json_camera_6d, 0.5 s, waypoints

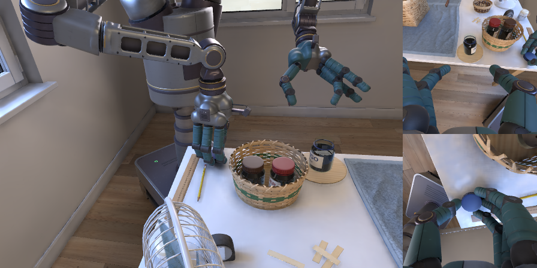R 53 61 1033, 7 85 53, -40 51 -76, 57, tips 0 -39 232, 37 24 234, 0 46 235, -37 22 234. L 399 -127 1043, -5 92 -38, -99 0 13, 115, tips 0 73 232, 37 -164 206, 0 -70 235, -37 -164 207. Camera 632, -8 -84 -53
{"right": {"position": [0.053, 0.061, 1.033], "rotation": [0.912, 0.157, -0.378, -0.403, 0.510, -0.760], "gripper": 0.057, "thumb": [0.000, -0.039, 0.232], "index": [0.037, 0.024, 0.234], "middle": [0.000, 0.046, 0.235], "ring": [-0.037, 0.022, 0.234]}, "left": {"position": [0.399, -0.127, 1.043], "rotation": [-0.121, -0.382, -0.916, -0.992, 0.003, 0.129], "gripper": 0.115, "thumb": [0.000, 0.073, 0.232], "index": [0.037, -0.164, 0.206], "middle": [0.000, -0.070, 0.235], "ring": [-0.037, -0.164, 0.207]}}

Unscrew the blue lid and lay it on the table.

{"right": {"position": [0.053, 0.061, 1.033], "rotation": [0.912, 0.156, -0.378, -0.402, 0.513, -0.758], "gripper": 0.053, "thumb": [0.000, -0.038, 0.231], "index": [0.037, 0.026, 0.234], "middle": [0.000, 0.044, 0.234], "ring": [-0.037, 0.023, 0.234]}, "left": {"position": [0.400, -0.126, 1.042], "rotation": [-0.121, -0.382, -0.916, -0.992, 0.003, 0.130], "gripper": 0.115, "thumb": [0.000, 0.073, 0.232], "index": [0.037, -0.165, 0.206], "middle": [0.000, -0.070, 0.235], "ring": [-0.037, -0.164, 0.207]}}
